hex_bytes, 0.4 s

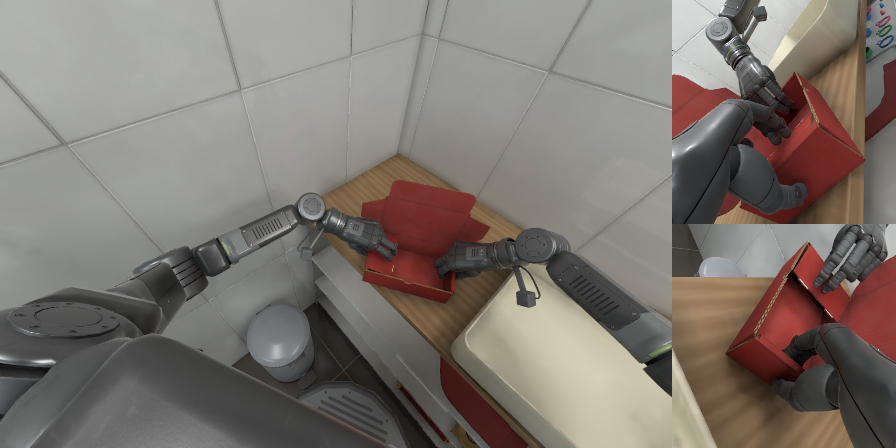R 302 613 332, 6 99 15, -95 2 30, 5, tips 16 46 123, 23 66 124, 7 66 124, -10 44 56, -22 42 51. L 108 590 385, 47 88 8, -83 41 38, 54, tips 15 -12 124, 24 -82 125, 6 -81 125, -10 -40 66, -22 -39 60. Base. Head 22 50. Camera 1448, 0 77 64, 100 0 0

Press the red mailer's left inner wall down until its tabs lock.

800800800800800800FEF80080080080080080080080080080080080080080080080F80D82874F7C080E77180080080080080080080083E800800800800800800800800800800800800
